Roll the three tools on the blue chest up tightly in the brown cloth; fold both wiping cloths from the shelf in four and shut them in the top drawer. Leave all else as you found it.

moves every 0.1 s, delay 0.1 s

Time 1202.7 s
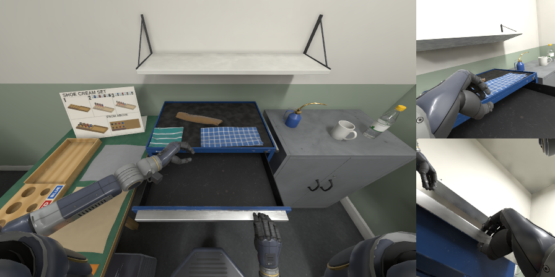C546 R548650288500518598500402518017t515527624i523559625m503559625r488559621l473556609e503612220 L482621341567569529476557421016t515469624i521438625m504438625r487437621l473436609e383594256 E500546

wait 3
Rt502519495i498491497m501493497r500498499l500499500
Rt500499500i500499500m500499500r500499500l500499500
Rt500499500i500501500m500501500r500502500l500502500
Rt500498500i501503500m500503500r500503500l501503500
Rt500498499i501504499m500504499r500504500l500504500
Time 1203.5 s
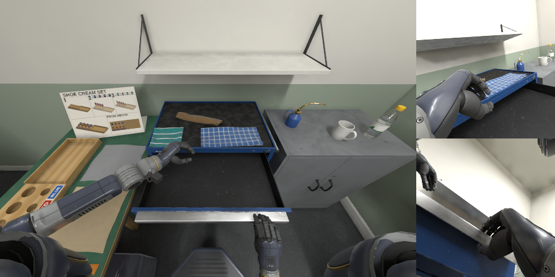C546 R548650287500519598500402519023t515524624i523561626m503561626r487561621l473558609e503612220 L482621341567569529476557422016t515469624i521438625m504438625r487437621l473436609e383594256 E500546

Rt500494499i500510499m500509499r500510500l501509500
R501500500t500489500i499516500m500515500r500512500l499515501
Rt500493500i498513500r500511500l500513501
Rt500497500m501508500r500509500l500512500
Ri499502500r500505500l500508499
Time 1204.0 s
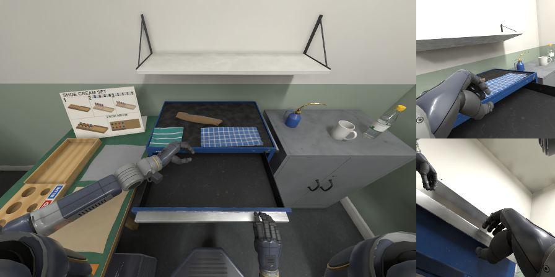C546 R548650287500519598500402519047t515515624i521577625m503577625r487575622l473575610e503612220 L482621341567569529476557421016t515469624i521438625m504438625r487437621l473436609e383594256 E500546

hold
hold
hold
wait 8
Le502505497
hold
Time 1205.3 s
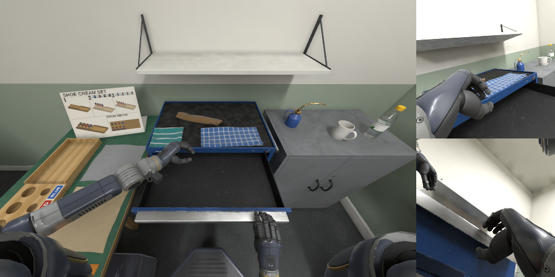C546 R548650287500519598500402519047t515515624i521578625m504578625r487578621l472580609e503612220 L482621341567569529475557421016t515469624i521438625m504438625r487437621l473436609e383595255 E500546

Le502506496
hold
Le504509495
Le506513492
Le508516491
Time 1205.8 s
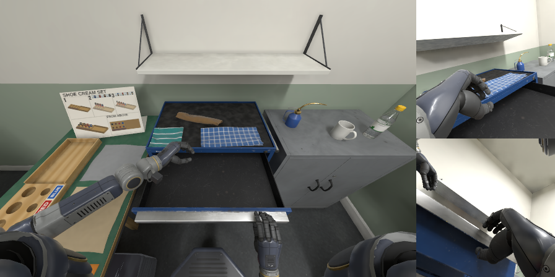C546 R548650287500519598500402519047t515515624i521578625m504578625r487578621l472580609e503612220 L482621341567569529476557421016t515469624i521438625m504438625r487437621l473436609e385599253 E500546

Le510520489
Le515525487
Le520528485
Lt500501500i500499500m500499500r500499500l500498500e524529485
R501500495 Lt500504500i500496500m500495500r500496500l500495500e518521490
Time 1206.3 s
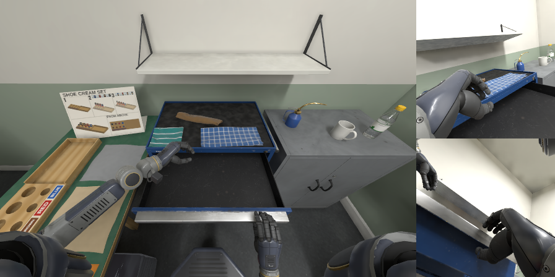C546 R548650287500519598500402519047t515515624i521578625m504578625r487578621l472580609e503612220 L482621341567569529476557422016t515469624i521438625m504438625r487437621l473436609e395613245 E500546

R501500490e498500503 L500499500500501501500
R501496485499500500500e495496503 L499498501501502503500i500497500
R502491481496500500500 L498499503501504504500
R505478483493500500500e485482499 L497498505501505505500
R509463491489499500500e480475502 L496496506502506506500
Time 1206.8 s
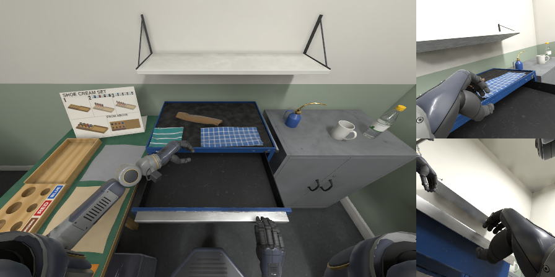C546 R548647280500524597500403524047t515515624i521578625m504578625r487578621l472580609e499608220 L481620342565571527469556423024t515473624i521434625m504433625r487433621l473431609e393611249 E500546

R512459501486498499500 L495496508502507507500
R513463509485496498500e487482501 L495497510502508508500
R514467516485495497500e493492505 L495497511503509509500
R514471522485495497500e497500508 L495497511503509509500
R511476524486494496500e503507503 L495497511502508509500
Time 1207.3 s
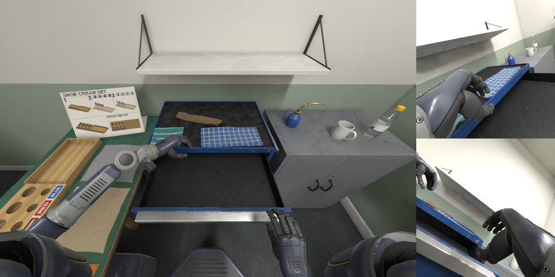C546 R555628284495550586494414550047t515515624i521578625m504578625r487578621l472580609e493600222 L477619348557580521450553432024t515473624i521434625m504433625r487433621l473431609e390605260 E500546

R507480524488493495500 L495497512502508509500
R505483526490491493500 L495497512503509508500
R504485528492488492500e529537500 L496497512503509508500
R504486530493487491500e540546508 L496498512503508509500
R504488533493487491500e554549508 L496499513502508509500
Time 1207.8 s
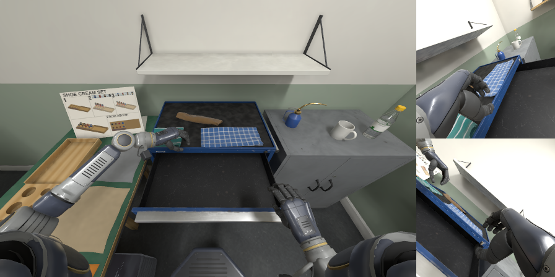C546 R558619299489569572474428565047t515515624i521578625m504578625r487578621l472580609e506616222 L474618355546587516431547444025t515473624i521434625m504433625r487433621l473431609e390598271 E500546

R502489535493486492500e567548511 L496499514502509509500
R502490535494486492500 L496498514503509509500
R502491536494486491500 L496498513503508508500
R501493537493486491500 L496499513502508508500
R500495536494486491500 L496498514502508509500
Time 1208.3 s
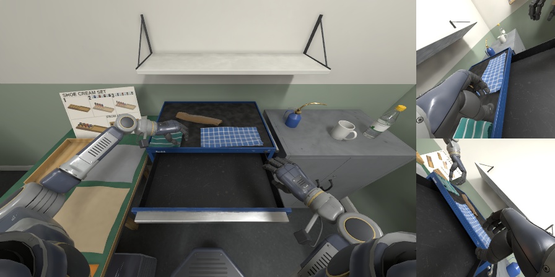C546 R558614318485580558446444563047t515515624i521578625m504578625r487578621l472580609e546636235 L470618363533593513416536459025t515473624i521434625m504433625r487433621l473431609e393591283 E500546

R500497535496486490500 L496498515503509509500
R499499534498486490500 L496499514503509509500
R498500533501486490500 L496499514502508509500
R496500533503485490500 L496501514502508509500
R495500533503485491500 L496504515503509508500
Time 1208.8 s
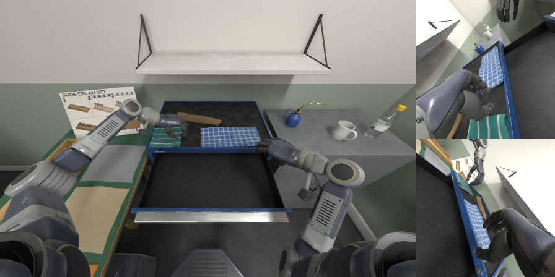C546 R558613338487586550422460548047t515515624i521578625m504578625r487578621l472580609e570634256 L467618371519597513406522475025t515473624i521434625m504433625r487433621l473431609e399583294 E500546

R495500533502486491500 L496508516503509508500e517487520
R493501533502486490500 L497512517503508509500
R492502533503486490500 L497515517503508509500
R492502533503486491500 L497516515502508508500
R492502531503487491500 L497514513502506506500
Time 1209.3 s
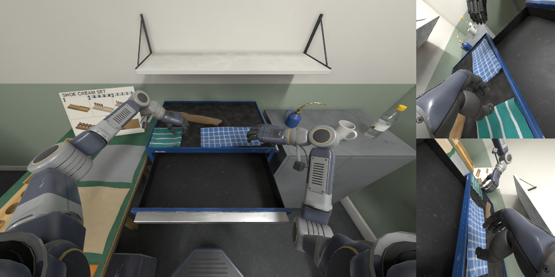C546 R554614357489586550406475522047t515515624i521578625m504578625r487578621l472580609e581624274 L465625381505599515400507493025t515473624i521434625m504433625r487433621l473431609e410578304 E500546

R493502527503488492500e510479526 L498512511502505505500
R494501520502491494500 L498508507501504504500
R496501512501495496500 L499504503501502503500
R498501505501497498500 L500501501
R499499501
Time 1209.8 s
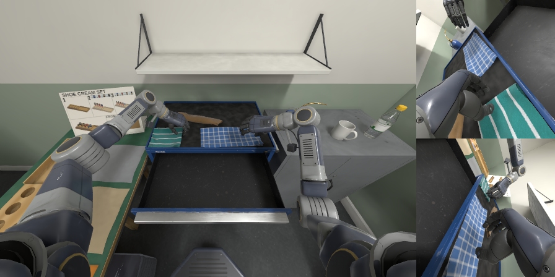C546 R551615369490586550401486504047t515515624i521578625m504578625r487578621l472580609e584616283 L464630386499599517400499500025t515473624i521434625m504433625r487433621l473431609e416577307 E500546

hold
hold
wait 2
L500500498
hold
R499500498
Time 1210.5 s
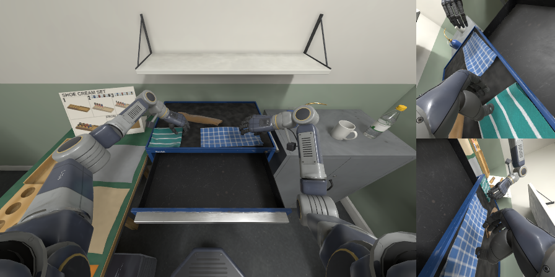C546 R551615370490586551401486504047t515515624i521578625m504578625r487578621l472580609e584616283 L464630386499598517400499500025t515473624i521434625m504433625r487433621l473431609e416577307 E500546

hold
hold
hold
L500501499
L500503499
L500506498
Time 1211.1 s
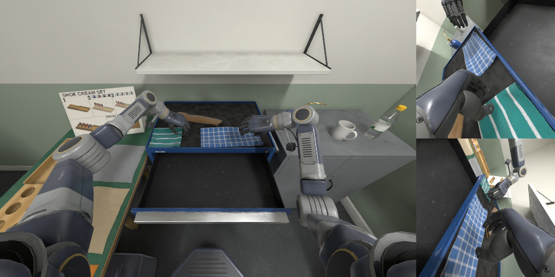C546 R550616369490586551401486504047t515515624i521578625m504578625r487578621l472580609e584617283 L464631386499598517400499500025t515473624i521434625m504433625r487433621l473431609e417578307 E500546

L500508498
R500499499 L500509498
L500508498
L500506499
L500504499
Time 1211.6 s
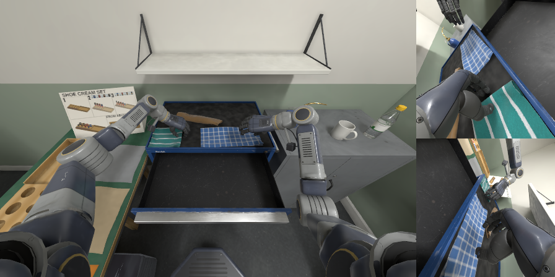C546 R550615369490586551401486504047t515515624i521578625m504578625r487578621l472580609e584616283 L464636386499598517400499500025t515473624i521434625m504433625r487433621l473431609e418580307 E500546

L500502498
hold
hold
L499500499t500495500i500504500m500504500r500503500l500504500
L498500499r500504500l500505500
L497499498t500495500i500505500m500505500r500504500l500505500
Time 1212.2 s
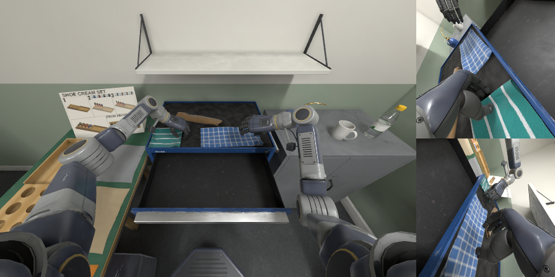C546 R550615370490586551401486504047t515515624i521578625m504578625r487578621l472580609e584616283 L463636386499598517400499500019t515470624i521436625m504436625r487435621l473434610e418580307 E500546

L497499498t500495500i500505500m500505500r500504500l500506500
L497500499i500505500m500505500r500504500l500506500
L497500499t501496500i500505500m500505500r500504500l500506500
L498499498t500496500i500505500m500505500r500504500l500506500
L497499498t500496500i500505500m500505500r500504500l500506500
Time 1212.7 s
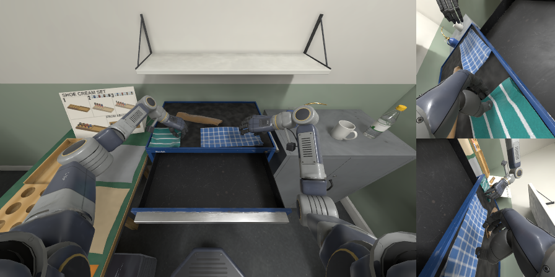C546 R550615370490586551401486504047t515515624i521578625m504578625r487578621l472580609e584616283 L462636386499598517400499500006t515464624i521443626m504443625r487441621l472443610e417580307 E500546

Lt500495500i500506500m500505500r500504500l500506500
Lt500494500i500506500m500505500r501504500l500506500
Lt500493499i500507498m500506499r501505500
Lt500496499i500507498m500507499r500505500
Lm500508498r500504500
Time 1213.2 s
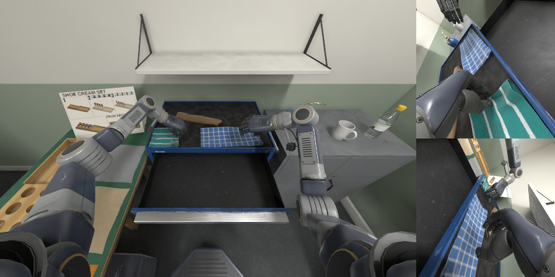C546 R550615370490586551401486504047t515515624i521578625m504578625r487578621l472580609e584616283 L461636386499598517400499500002t515465626i522448626m504446627r488448621l472450610e417580307 E500546

Lt501486496i499507498m501504498r500505500
Lt502476492i498510496m501506496
Lt503470488i498513494m501507495
hold
Lt502472489
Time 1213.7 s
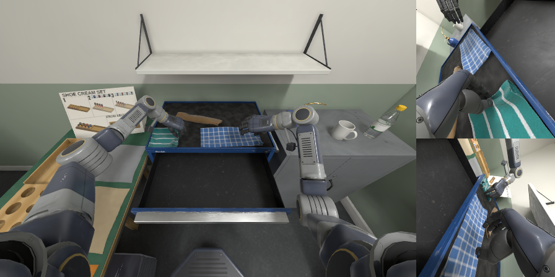C546 R550615370490586551401486504047t515515624i521578625m504578625r487578621l472580609e584616283 L461636386499598517400499500000t515463625i522448626m503446626r488452622l472451610e417580307 E500546

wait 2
L500498498
L500496499
L499492499
L499488498
L499487498
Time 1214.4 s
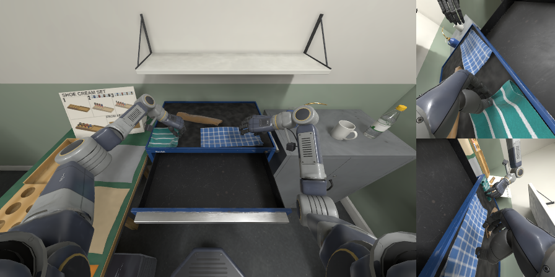C546 R550615369490586551401486504047t515515624i521578625m504578625r487578621l472580609e584616283 L461633386499598517400499500000t516462626i522448626m503446626r488453621l472451610e416579306 E500546

L499487498
L499487499
L499487499
L499490499
L499494498
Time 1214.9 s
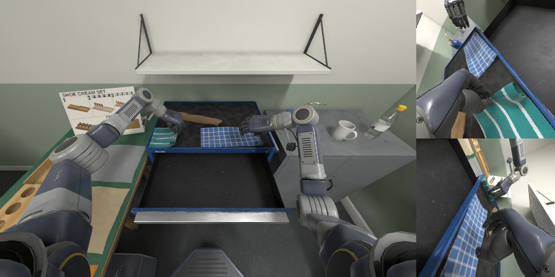C546 R550615369490586551401486504047t515515624i521578625m504578625r487578621l472580609e584616283 L460627386499598517400499500000t516462626i522448626m503446626r488453621l472451610e415577307 E500546

L500497498
hold
hold
L500497498
L500494498
L499489497
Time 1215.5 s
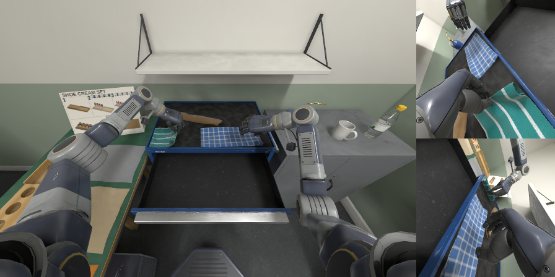C546 R550615369490586551401486504047t515515624i521578625m504578625r487578621l472580609e584616283 L460625386499598517400499500000t516462626i522448626m503446626r488453621l472451610e415576307 E500546

L499485497
L499481497
L499478496
L498475496e498486501
L498474496e498484501
